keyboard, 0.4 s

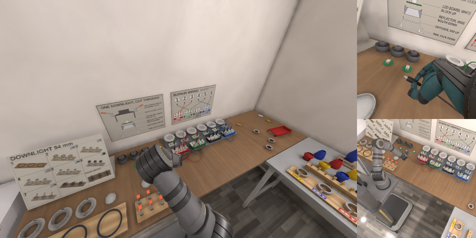R -144 705 475, -50 86 -12, -28 -3 96, 1, tips 16 28 90, 16 47 91, 6 38 53. Base. Camera 757, 0 57 82, 100 0 0

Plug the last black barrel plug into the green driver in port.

> d33 r38 w17 i11 q8 l9 x1
